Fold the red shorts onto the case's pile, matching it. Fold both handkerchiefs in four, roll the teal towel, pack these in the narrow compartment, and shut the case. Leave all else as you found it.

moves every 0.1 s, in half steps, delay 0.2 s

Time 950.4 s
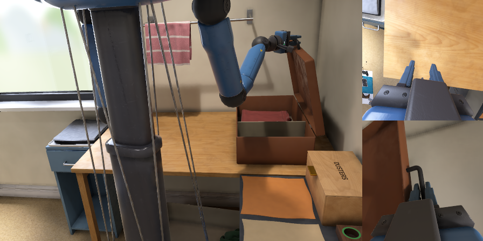C523 R630563624587503549504400499016e541596534 L412637616504598520599500484041e424602529

R454504507
R455506509500500503500
R455506509
R457506507
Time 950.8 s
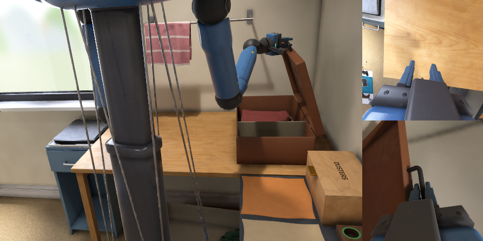C523 R621566625587504549505400499016e537597532 L412637616504598520599500484041e424602529

R457508507
R454510507500498500500
R454510507501498502500
R457512507
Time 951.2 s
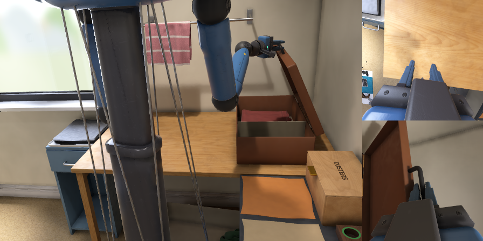C523 R612569627587505549506400499016e533598530 L412637616504598520599500484041e424602529

R457512507
R458512506498500501500
R473506505
hold
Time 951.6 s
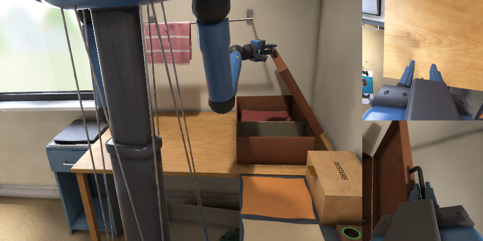C523 R604573628587506549507400499016e530599528 L412637616504598520599500484041e424602529

hold
hold
R481498503500500500500
R468504506
R458510506500500500500
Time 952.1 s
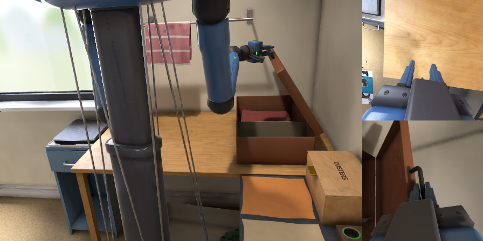C523 R603573628587506549508400499016e529599528 L412637616504598520599500484041e424602529

R454518507501500502500
R454524507
R455524506
R457526507500500503500
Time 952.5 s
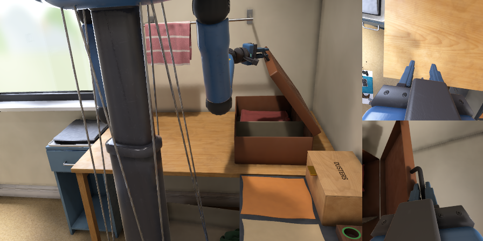C523 R595577630587506549508400498016e527600527 L412637616504598520599500484041e424602529

R458528506
R461532506500500503508
R463536505
R470532504
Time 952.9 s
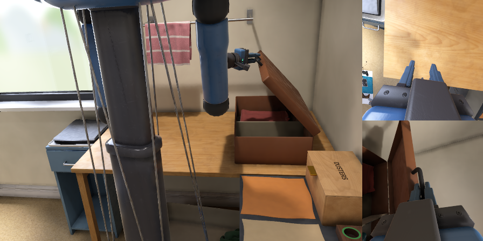C523 R585583631587507549510401498014e524600526 L411637616504598520599499484041e424602529

R486518502
R497506500498500501497
hold
R502500499500500500500
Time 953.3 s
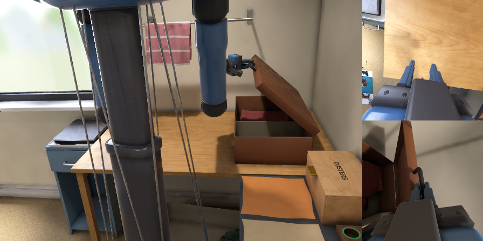C523 R580588632587508549510401498012e523600525 L411637616504598520599499484041e424602529

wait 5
R506500501
R508500501
R510500502
R511502504
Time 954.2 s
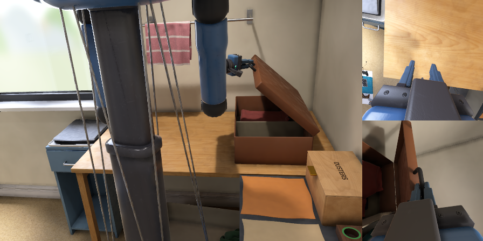C523 R580588632587508549510401498012e523600525 L411637616504598520599499484041e424602529

R512502505
R514504507
R515506508
hold
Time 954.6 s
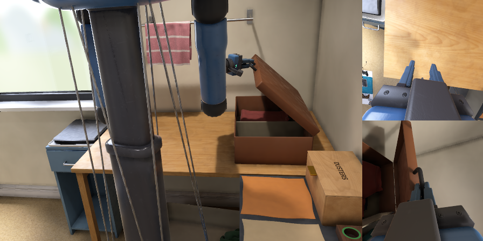C523 R580588632587508549510401498012e524600526 L411637616504598520599499484041e424602529

R511506507
hold
hold
R501506502
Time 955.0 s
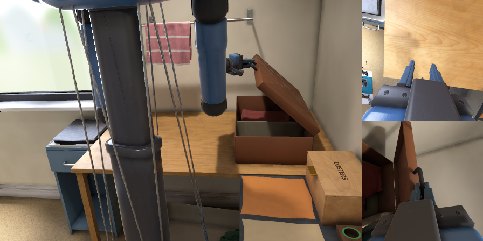C523 R581588633587508549510401498012e524600526 L411637616504598520599499484041e424602529

R494508499498498501500
R492510499
R490510498
R489514499
R486516499498500501500
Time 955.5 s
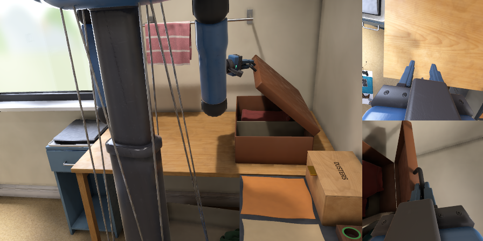C523 R580590633587508549510401498012e523600526 L412637616504598520599499484041e424602529

R484518500
R484520500
R483520498498500501500
R484518500
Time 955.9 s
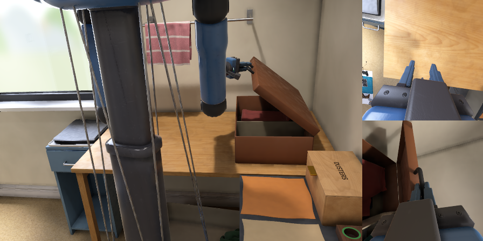C523 R576594634586508550511401498012e523600525 L412637616504598520599499484041e424602529

R486518499
R486518499500500503500
R484520500
R486520499
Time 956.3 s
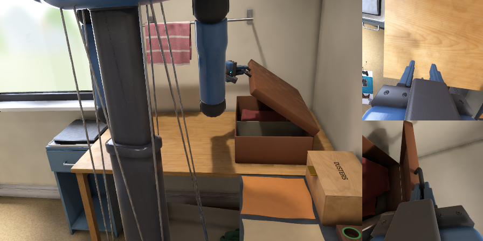C523 R573597634586508550511401498012e522600525 L412637616504598520599499484041e424602529

R486520499498502501500
R486520499
R486518499500500503500
R486520499
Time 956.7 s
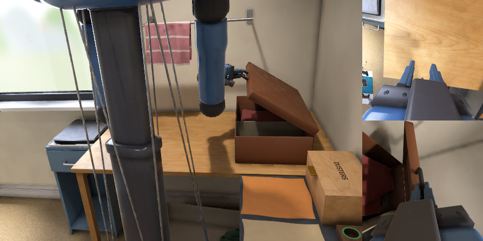C523 R570602635586509550512401498012e521600526 L412637616504598520599499484041e424602529

R486520499
R486520499
R486520499
R486520499500500503500
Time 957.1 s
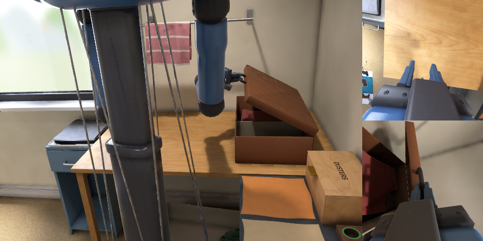C523 R567606635586510550513401497012e520600526 L412637616504598520599499484041e424602529

R487520497
R489518499
R493510498498502501500
hold
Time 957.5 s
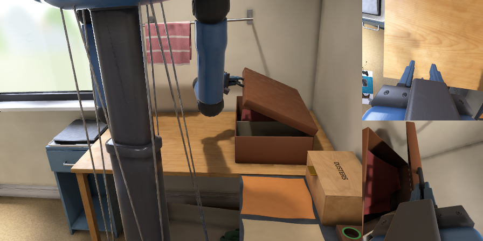C523 R564611636586511550514401497012e520600526 L412637616504598520599499484041e424602529

R497500497
hold
hold
R492500496
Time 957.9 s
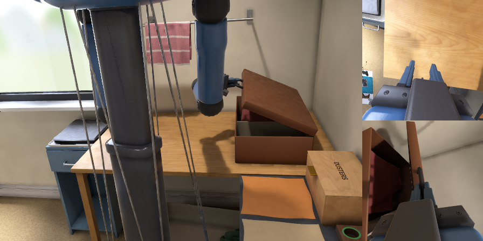C523 R564612636586511550514401497012e520600527 L412637616504598520599499484041e424602529

R485506497
R483512498
R482516500498500501500
R482518500
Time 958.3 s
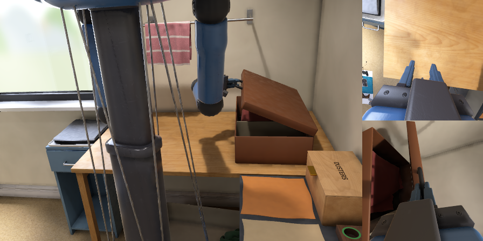C523 R563614636586511549514401497012e519600527 L412637616504598520599500484041e424602529

R482520500
R482522500498500501500
R482522500
R484520500498500501500
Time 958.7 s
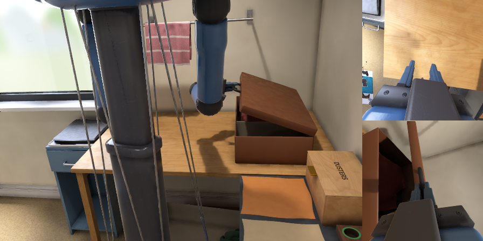C523 R560619636586512549515401497012e519599528 L412637616504598520599500484041e424602529

R484522500
R484522500
R484522500498500501500
R484522500500500503500
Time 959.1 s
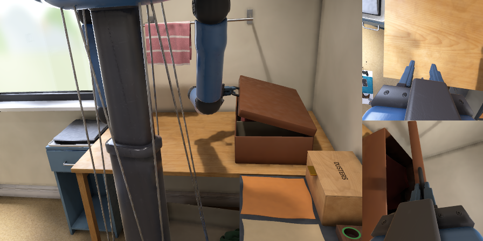C523 R558625636586512549516401497012e518599530 L412637616504598520599499484041e424602529

R486522499
R486522499
R486524499
R487524500
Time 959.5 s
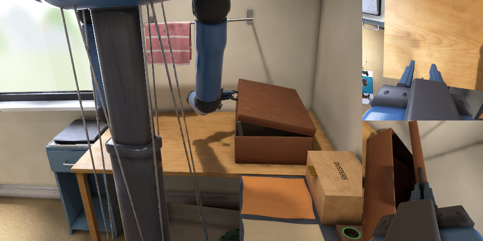C523 R556630637586513549517401497012e517598532 L412637616504598520599499484041e424602529

R489524499500500503500
R489524499
R489524499
R490520500
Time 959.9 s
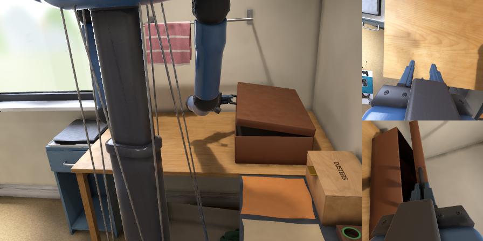C523 R554637637586514549518402497012e516597535 L412637616504598520599499484041e424602529

R492516499
R492512499
R493510498500500503500
R494504499
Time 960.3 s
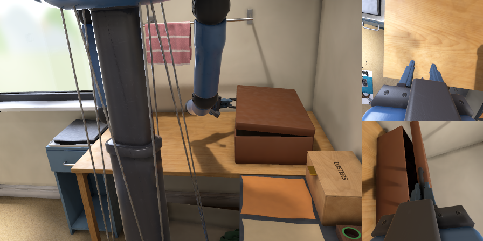C523 R554641637586514549518402497012e515596538 L412637616504598520599499484041e424602529

hold
R496498498
hold
R494498499
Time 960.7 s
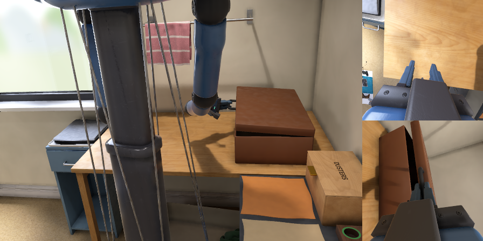C523 R553642637586515549519402497012e515596538 L412637616504598520599499484041e424602529

R493502501
R490504500499498498500
R490506500
R492506499
R493506501
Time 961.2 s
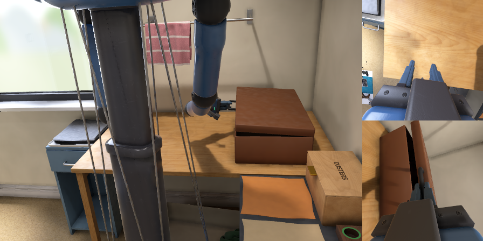C523 R553643637586515549518402497012e515595539 L412637616504598520599500484041e424602529

R493506501
R493506501
R493506501
R493506501500500503500
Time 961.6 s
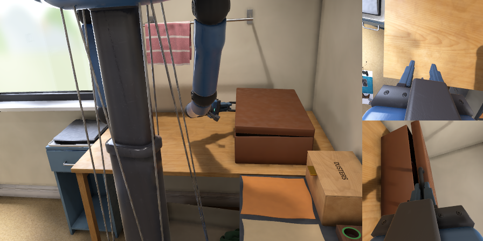C523 R553645637586514549518402497012e515595541 L412637616504598520599499484041e424602529

R493506501
R493508501
R493508501
R493510501
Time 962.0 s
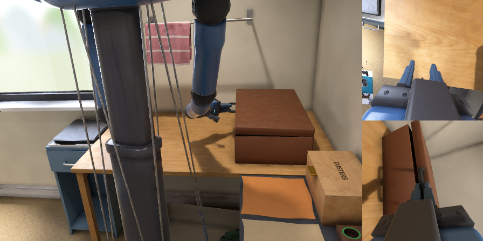C523 R553647637586515549519402497012e514594542 L412637616504598520599499484041e424602529

R500498500500500500500
hold
hold
hold
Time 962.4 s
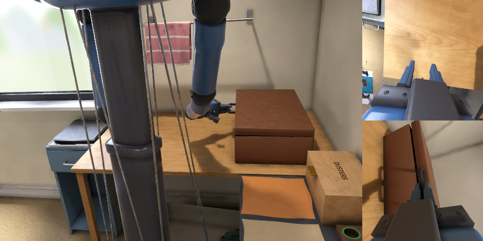C523 R553647637586515549519402497012e514594542 L411637616504598520599499484041e424602529

hold
hold
R498496501
hold
R498500501
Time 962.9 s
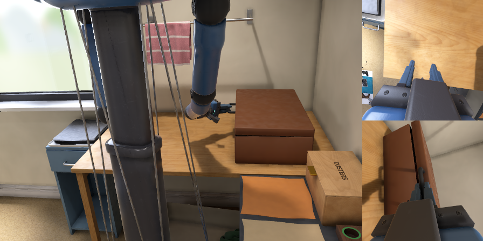C523 R553647637586515549519402497012e514594543 L412637616504598520599499484041e424602529

hold
R498504501
R498506501
R498508501
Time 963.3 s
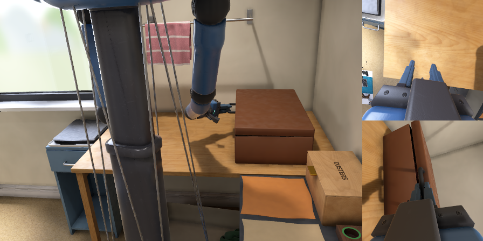C523 R553647637586515549519402497012e514593544 L412636616504598520599499484041e424602529

R498510501
R497510500
R497510500
hold
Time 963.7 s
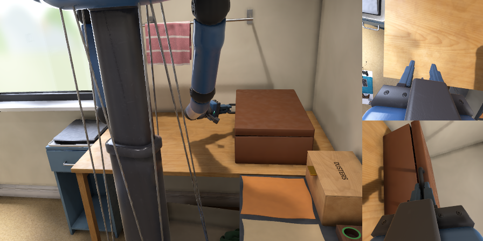C523 R553648637586514549518402497012e514592545 L412637616504598520599499484041e424602529

R498506501
hold
hold
hold
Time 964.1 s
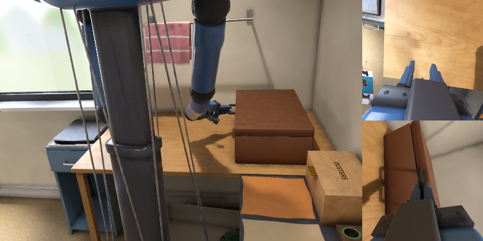C523 R553649637586515549518402497012e514592546 L412637616504598520599499484041e424602529

R498506501
R498508501
R498508501
R498508501
R498510501
R498510501
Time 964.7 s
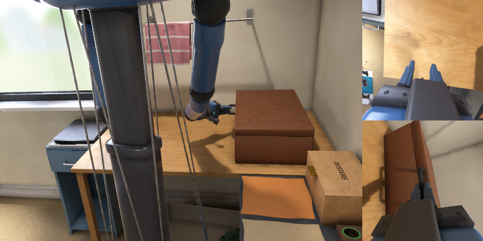C523 R553649637586514549518402497012e514592547 L412637616504598520599499484041e424602529

R498508501
R498510501
hold
R500502503500500500500
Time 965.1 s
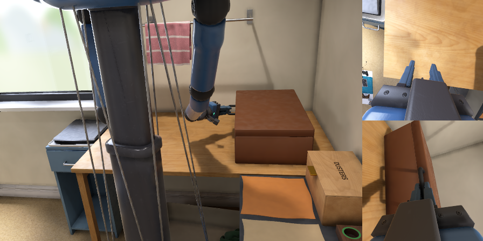C523 R553650637586514549518402497012e513591548 L412636616504598520599499484041e424602529

R498502501
hold
R498502501
hold
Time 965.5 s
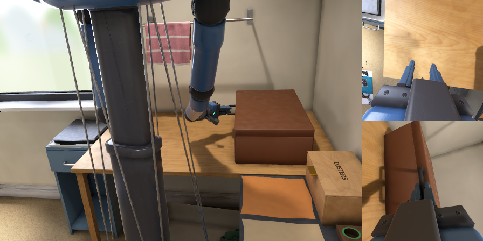C523 R553650637586514549518402497012e513591547 L412637616504598520599499484041e424602529

hold
R500500500500500500500
hold
hold
hold
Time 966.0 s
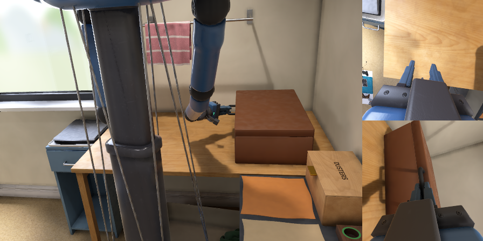C523 R553650637586514549518402497012e513591547 L412637616504598520599499484041e424602529

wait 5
R500500500500500500510
R500500500501498502500
hold
hold
hold
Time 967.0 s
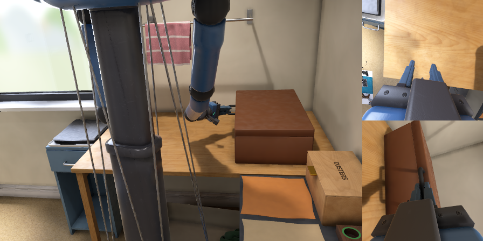C523 R553650637586514549518402497012e514592546 L412637616504598520599499484041e424602529

hold
R499502498498500501510
hold
hold
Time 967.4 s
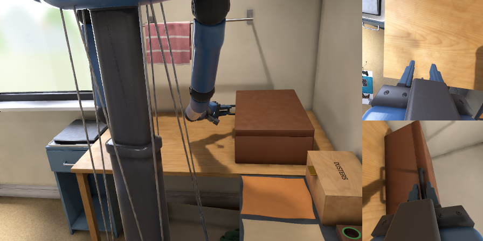C523 R552650637586515549518402497029e514592546 L412637616504598520599499484041e424602529

R500498500
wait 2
R500500500500500500503
hold
R499498498
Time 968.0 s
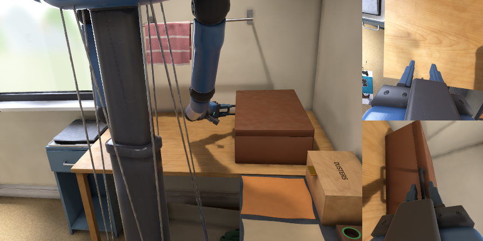C523 R552650637586515549519402498032e514592546 L412637616504598520599499484041e424602529

R495498497
R491498495
R489498493
R489498493
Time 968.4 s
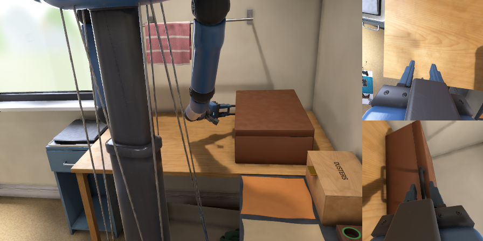C523 R551650636586515549519402498035e513593545 L412637616504598520599499484041e424602529

R491498495
R492498494
R492498494
R491498495
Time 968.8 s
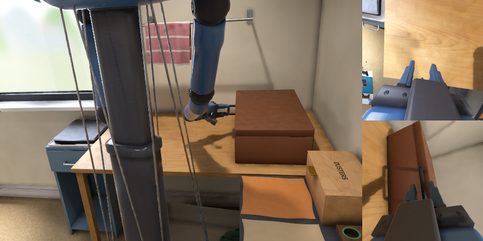C523 R549649635586515549519402498035e513593543 L412637616504598520599499484041e424602529

R489498496
R489498493
R491498495
R491498495
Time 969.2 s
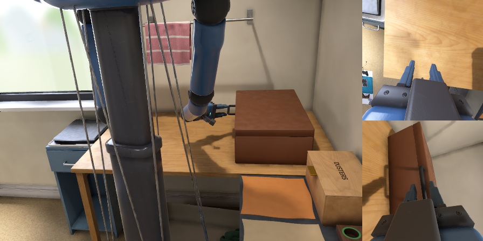C523 R547649634586515549519402498035e512594541 L412637616504598520599499484041e424602529

R491498495
R489498493
R489498493
R491498495
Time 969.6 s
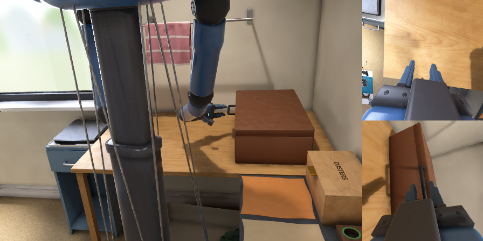C523 R545649633586515549519402498035e512595540 L412637616504598520599499484041e424602529

R491498495
R491498495
R491498495
R491498495
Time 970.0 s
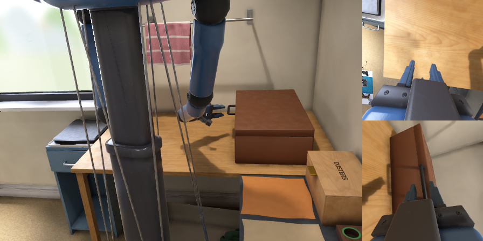C523 R543648632586515549519402498035e511595539 L412637616504598520599499484041e424602529

R492498494
R492498494
R489498493
R489498493
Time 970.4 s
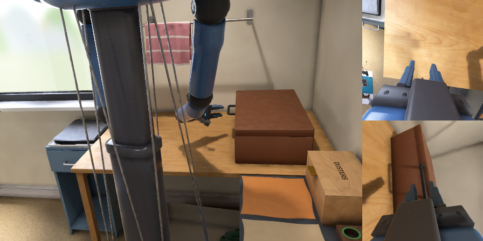C523 R541648630586515549519402498035e511596537 L412637616504598520599499484041e424602529

R491498495
R492498496
hold
hold
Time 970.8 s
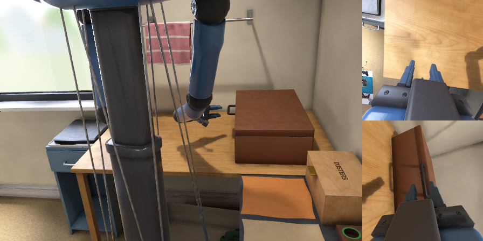C523 R538648629586515549519402498035e510596536 L412637616504598520599499484041e424602529

hold
R501490489500504510503
R501482479499506521506
R501478473498506525500
R501478473498504525503
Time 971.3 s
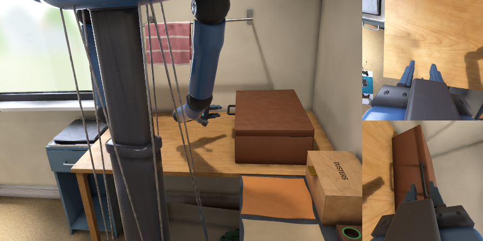C523 R538646628586520548524403497035e512598531 L411637616504598520599499484041e424602529

R500478474498504525500
R500478474498506525503
R498478476498506525500
R500480474496506524504
